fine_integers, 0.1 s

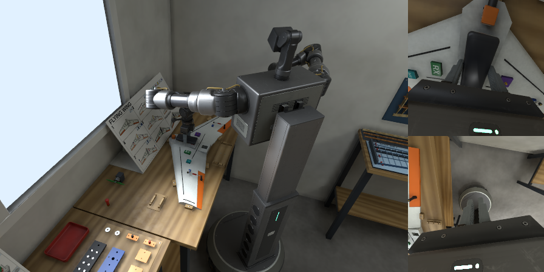R 402 -285 171, 0 0 -100, -37 -93 0, 12. L 447 283 64, 0 0 -100, 74 -68 0, 55. Base. Camera -759 759 1116, 70 -35 -62, -41 -91 4
40242,-28528,17092,30860,-5860,27,1171,44672,28261,6384,-28747,-12645,-53,5503,0,0,0

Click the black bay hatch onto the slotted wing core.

40243,-28548,17084,30861,-5859,27,1171,44705,28266,5975,-28745,-12654,-70,4514,15,2,4
